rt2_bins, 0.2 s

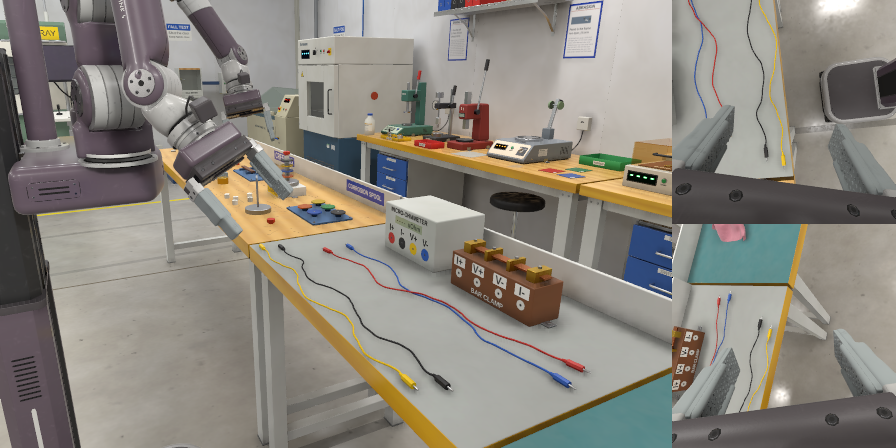R 211 -490 338, 50 -47 -73, -86 -36 -35, 94. L 402 114 349, 5 -43 -90, -94 28 -19, 94. Base. Camera -8 -1145 526, 44 85 -30, 89 -46 0

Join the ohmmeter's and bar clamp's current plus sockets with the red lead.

0 128 127 128 128 128 128 0 129 127 128 128 128 128 0 153 96 128
